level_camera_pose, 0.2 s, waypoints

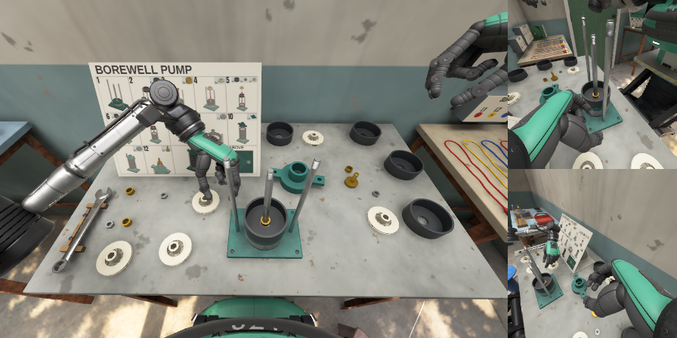R 294 157 275, -45 84 -30, -57 -1 82, 16, tips 15 31 124, 24 62 125, 7 62 125, -10 40 66, -21 39 59. L -73 366 224, -3 85 -53, -100 0 5, 20, tips 15 -22 124, 15 -71 125, 7 -43 74, -10 -40 66, -21 -39 59. Base. Head 0 45. Camera 471, 0 78 63, 100 0 0
R574539319455584470443499582016t500500500i500500500m500500500r500500500l500500500 L482591306497585447400500505020t500500500i500500500m500500500r500500500l500500500 B500500500 E500500

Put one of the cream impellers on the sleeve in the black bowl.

R574539319455584469443499582016r500500501 L472598300498583444400500504020
